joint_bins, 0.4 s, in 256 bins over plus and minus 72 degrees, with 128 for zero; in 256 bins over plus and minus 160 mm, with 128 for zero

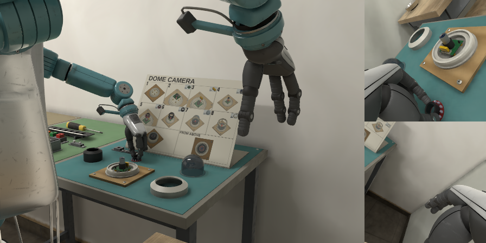R joints 20 142 -50 130 -37 10 157, 313 -473 274, 0 0 -100, 100 0 0, 96, tips 15 -12 123, 21 106 124, 4 106 125. L joints 73 27 -96 55 123 -54 -81, 521 140 19, 0 1 -100, 3 100 1, 8, tips 16 -31 124, 16 -64 125, 6 -44 72. Torso joints 394. Base. Camera -136 -744 392, 68 69 -23, 71 -70 1

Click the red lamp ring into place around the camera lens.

128 128 128 128 128 128 128 255 128 128 128 128 128 128 128 128 128 140 137 121 152 126 133 145 0 128 127 128 128 129 128 128 128 126 128 128 128 128
